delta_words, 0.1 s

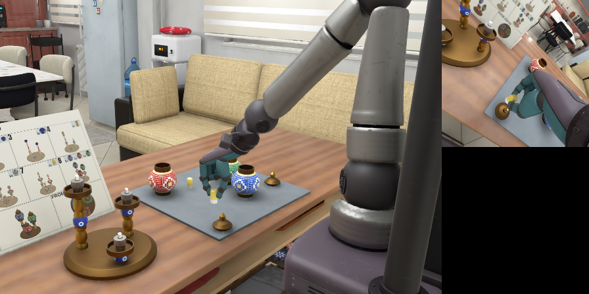R -5 451 1010, 1 100 -1, -83 1 56, 4, tips 15 34 124, 16 60 125, 6 45 63, -10 41 57, -21 41 52. Base. Camera 566, 1 31 95, 100 -2 0

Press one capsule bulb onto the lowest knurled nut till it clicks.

R left 56 up 7 near 45 ccw 3 tipleft 1 close 4t502511497i502489496m500500499r500502499l500500499 B500500500
